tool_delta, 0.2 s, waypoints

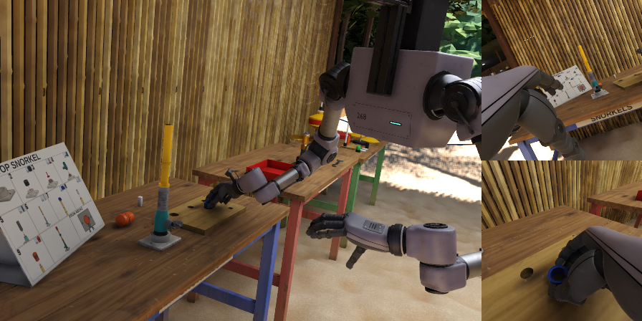R -60 548 1623, -64 76 -8, -17 -4 98, 31, tips 15 21 125, 22 67 125, 5 66 126, -11 40 66, -27 38 59. L 252 385 939, -50 75 44, 75 62 -21, 96, tips 15 12 123, 26 -105 124, 5 -106 125, -16 -106 122, -40 -102 103. Base. Camera 587, 2 22 97, 99 -11 0

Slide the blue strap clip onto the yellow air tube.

R500499501500500500482t502524494i499490497m500491496r500500497l500500497 L500500500 B500500500
